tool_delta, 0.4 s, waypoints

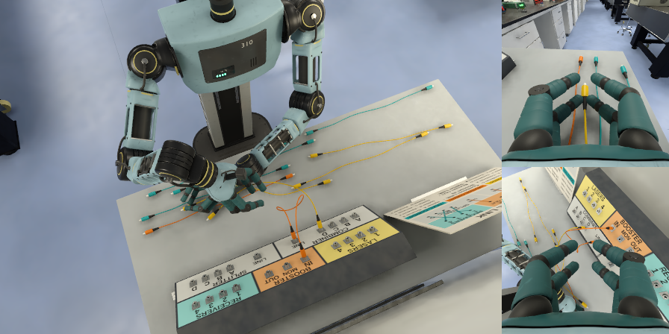R -14 777 256, 70 70 -11, -15 0 -99, 20, tips 19 -18 131, 19 18 131, -19 18 131, -19 -18 131. L -221 1026 315, -86 33 -40, -42 0 91, 14, tips 19 15 131, 19 -15 131, -19 -11 130, -19 9 130. Base. Camera 1075, -3 92 39, 100 3 0

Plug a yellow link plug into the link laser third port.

R500500500500500500499t500501500i500500500m500500500r500500500 L479501507499500500501t500500500i500500500m498506497r499493497 B500500500
